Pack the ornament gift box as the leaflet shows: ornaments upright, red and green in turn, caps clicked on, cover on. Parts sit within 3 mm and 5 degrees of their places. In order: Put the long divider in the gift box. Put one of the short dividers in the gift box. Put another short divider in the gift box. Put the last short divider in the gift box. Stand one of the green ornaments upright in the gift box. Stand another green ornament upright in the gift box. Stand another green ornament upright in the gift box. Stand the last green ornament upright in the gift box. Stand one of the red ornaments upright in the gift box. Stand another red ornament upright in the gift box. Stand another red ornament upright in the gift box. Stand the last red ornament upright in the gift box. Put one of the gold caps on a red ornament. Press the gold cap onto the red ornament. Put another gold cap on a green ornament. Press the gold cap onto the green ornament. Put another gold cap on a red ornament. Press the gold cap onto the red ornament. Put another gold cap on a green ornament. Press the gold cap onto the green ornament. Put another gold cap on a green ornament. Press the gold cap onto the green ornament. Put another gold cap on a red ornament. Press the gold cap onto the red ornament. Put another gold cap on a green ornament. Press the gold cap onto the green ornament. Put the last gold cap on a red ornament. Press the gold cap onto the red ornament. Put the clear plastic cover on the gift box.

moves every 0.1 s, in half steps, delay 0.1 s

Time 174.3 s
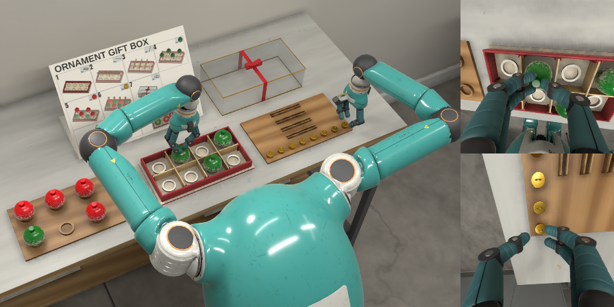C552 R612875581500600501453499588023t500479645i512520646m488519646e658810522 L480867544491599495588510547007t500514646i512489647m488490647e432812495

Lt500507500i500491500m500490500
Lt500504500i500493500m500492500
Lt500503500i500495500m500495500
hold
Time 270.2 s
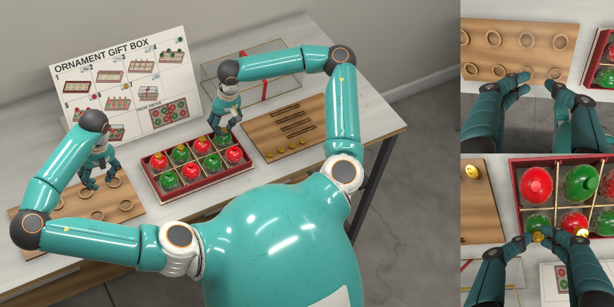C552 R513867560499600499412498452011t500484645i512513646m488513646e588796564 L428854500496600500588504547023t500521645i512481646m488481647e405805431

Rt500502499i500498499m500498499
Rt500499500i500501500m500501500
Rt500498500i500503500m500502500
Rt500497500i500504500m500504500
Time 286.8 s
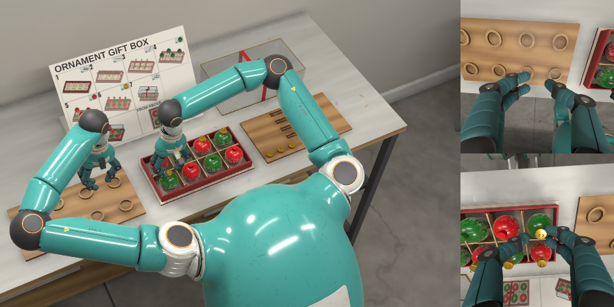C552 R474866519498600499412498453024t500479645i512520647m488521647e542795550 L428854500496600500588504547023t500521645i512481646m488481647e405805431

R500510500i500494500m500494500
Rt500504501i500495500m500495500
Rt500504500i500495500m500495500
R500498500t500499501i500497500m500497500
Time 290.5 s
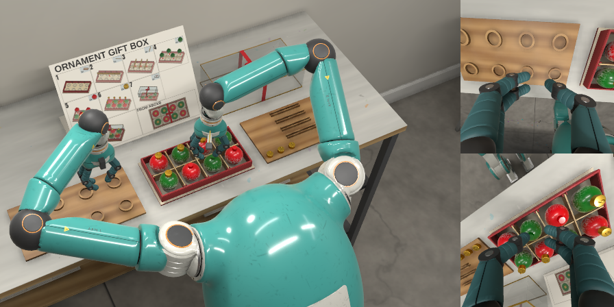C552 R506860532498600500400498505023t500479645i512519647m488519647e578786559 L428854500496600500588503547023t500521645i512481646m488481647e405805431

R581512535501538498500e586504505
R579510535499538497500e586506501
R579510535498536499500e588510497
R581510535500536500500e589512491
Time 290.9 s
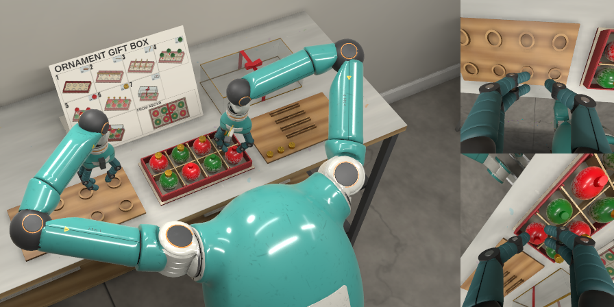C552 R523862540498600500406498533023t500479645i512519647m488519647e597788559 L428854500496600500588503547023t500521645i512481646m488481647e405805431

R581512535501538498500
R581512535501538498500
R581512535501536498500
R581516535500536500500
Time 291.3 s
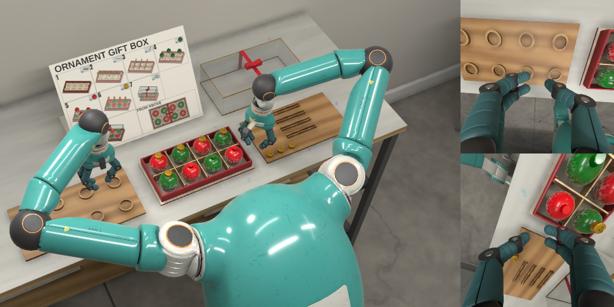C552 R539864547499600501417498555022t500479645i512519647m488519647e612791556 L428854500496600500588503547023t500521645i512481646m488481647e405805431

R579518535500538500500
R580520534499538497500
R576526532499536497500
R568532530501534498500
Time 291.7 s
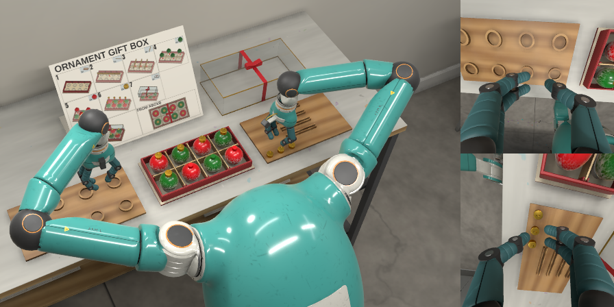C552 R556868554499600501435499576022t500479645i512519647m488519647e631798550 L428854500496600500588503547023t500521645i512481646m488481647e405805431

R548532521501526498500
R526528511500518500500
R509518505
hold
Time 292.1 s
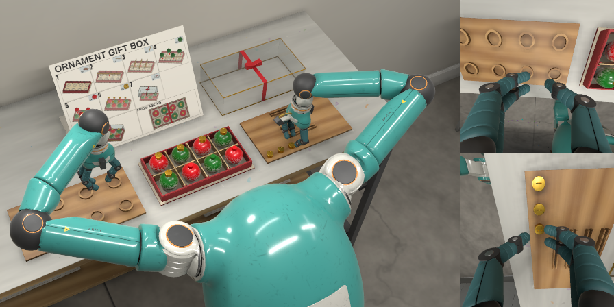C552 R567875558500600501452499588022t500479645i512519647m488519647e640803544 L428854500496600500588503547023t500521645i512481646m488481647e405805431

R500500500501500498500
hold
hold
R497510501
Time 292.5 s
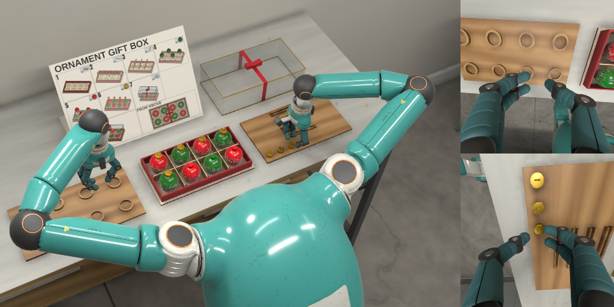C552 R567875559500600501453499588022t500479645i512519647m488519647e639803544 L428854500496600500588504547023t500521645i512481646m488481647e405805431

R496520503
R499526502
R500524500
R500518500501500503500
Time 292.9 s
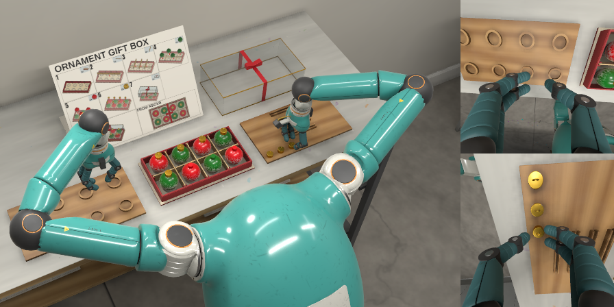C552 R567880559501600501453499588022t500479645i512519647m488519647e638803546 L428854500496600500588504547023t500521645i512481646m488481647e405805431

R500512500t500504500i500496500m500495500
R500506500500500500500t500505500i500495500
Rt500505500i500495500m500494500
R500502500t500505500i500495500m500494500
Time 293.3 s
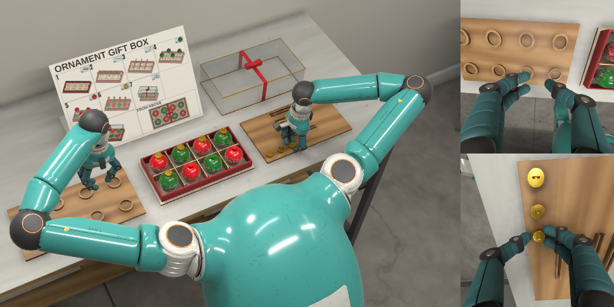C552 R567882559500600502453498588017t500482645i512517647m488517647e638804546 L428854500496600500588504547023t500521645i512481646m488481647e405805431

Rt500500499i500495500m500494500
Rt500502499i500499499m500498499
Rt500506497i500497498m500496498
Rt500511496i500496497m500495497
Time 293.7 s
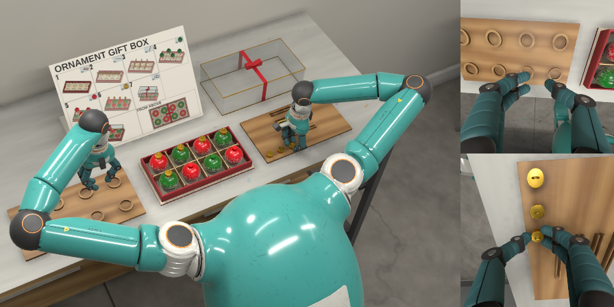C552 R567882559500600502453498588014t500482646i512513647m488513647e638804546 L428854500496600500588504547023t500521645i512481646m488481647e405805431

Rt500512496i500494498m500493498
Rm500494498
hold
hold
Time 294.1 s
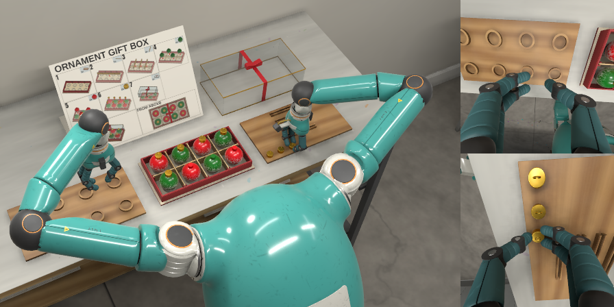C552 R567882559500600501453499588012t500484645i512513646m488513646e638804546 L428854500496600500588504547023t500521645i512481646m488481647e405805431

R497484501500496500500
R489468499500490500500
R472458489500478500500e482480508
R451456481500466500500e465470520
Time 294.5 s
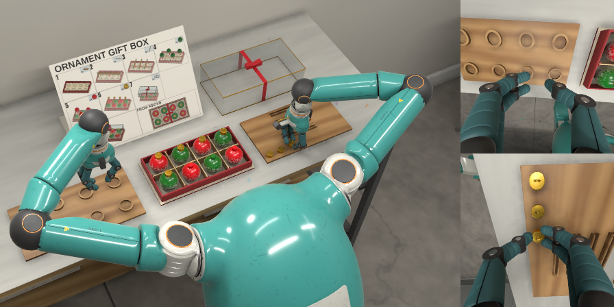C552 R565877558500600501448499585011t500485645i512513646m488513647e637802546 L428854500496600500588504547023t500521645i512481646m488481647e405805431

R438460476500462500500e446468528
R435466474498462499500
R431472472500460500500
R428474473500460500500
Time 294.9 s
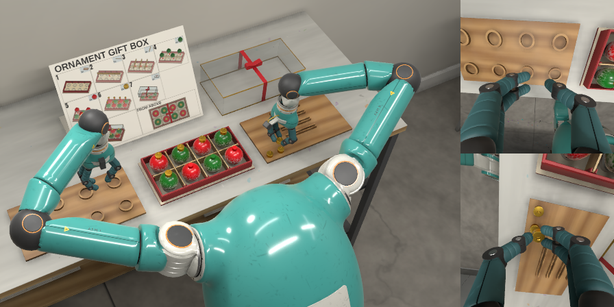C552 R552869553500600501426499567011t500485645i512513646m488513647e624795553 L428854500496600500588504547023t500521645i512481646m488481647e405805431

R428476473500462500500
R428478473499462502500
R429480471499460502500e426476515
R429482471500460500500e424476511
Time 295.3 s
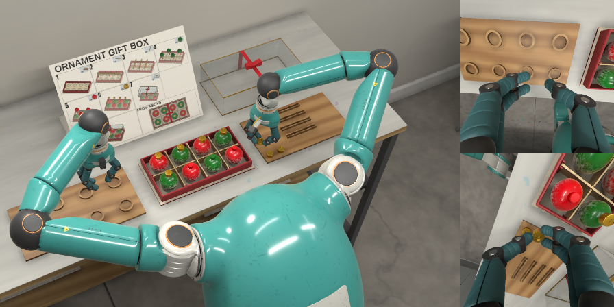C552 R536864547499600501410499543011t500485645i512513646m488513647e608790558 L428854500496600500588504547023t500521645i512481646m488481647e405805431

R427482472500462500500e423478509
R427482472499462502500
R428480473499460502500
R429482471500462500500
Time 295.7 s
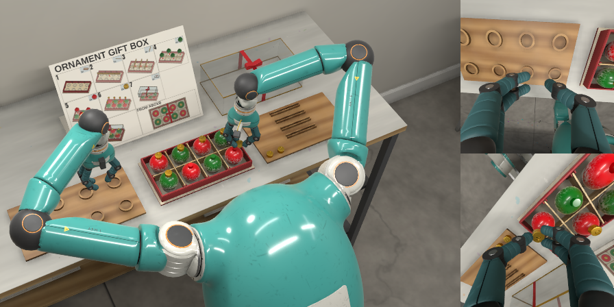C552 R521860541499600500401499514011t500485645i512513646m488513647e591787559 L428854500496600500588504547023t500521645i512481646m488481647e405805431

R427484472500462500500
R427486472500462500500e424496493
R428488473500462500500e426498490
R429490471499460502500i500493497m500493497e427502488
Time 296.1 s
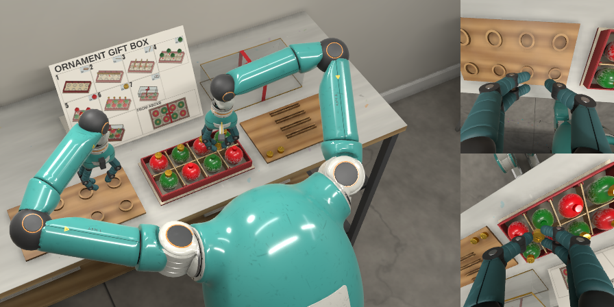C552 R505857535499600500401499485011t500485645i512513646m488513647e574786558 L428854500496600500588504547023t500521645i512481646m488481647e405805431

R427498470499460502500e426506485
R432506475500464500500
R450514482500472500500
R473518490501482503500
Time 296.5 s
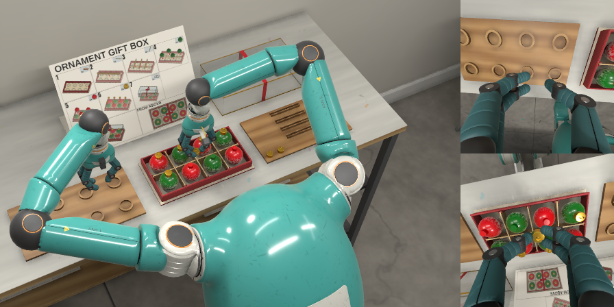C552 R491856530500600499408499461011t500485645i512513646m488513646e562787555 L428854500496600500588504547023t500521645i512481646m488481647e405805431

R491514495501490503500
hold
R500500500
hold
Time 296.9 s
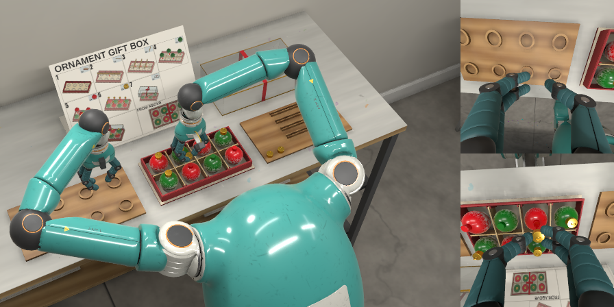C552 R488859528499600499412498452011t500485645i512513646m488513646e558790555 L428854500496600500588504547023t500521645i512481646m488481647e405805431

R500502500
R506512494
R509522487
R506524492
R502522496
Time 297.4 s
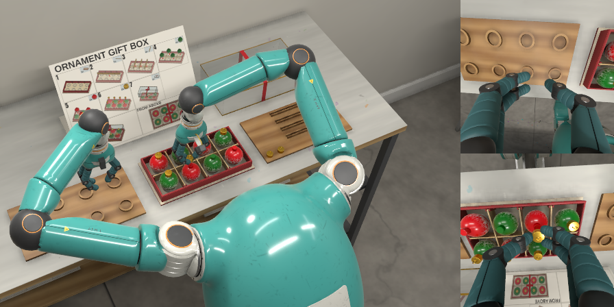C552 R489862527499600499412498453011t500485645i512513646m488513646e558791556 L428854500496600500588504547023t500521645i512481646m488481647e405805431

R500516500
R500512500
R500512500
R500512500
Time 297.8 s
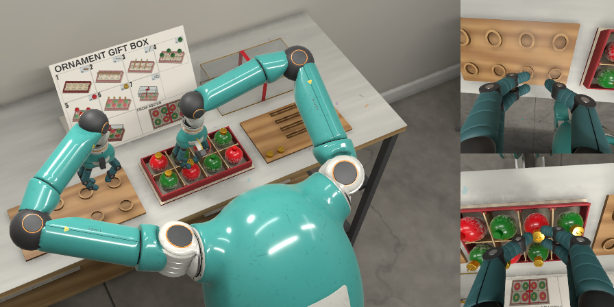C552 R489865527499600499412499453011t500485645i512513646m488513646e557792556 L428854500496600500588504547023t500521645i512481646m488481647e405805431

hold
hold
R500500500
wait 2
R502500501
R504502502t500507497i500495498m500494498
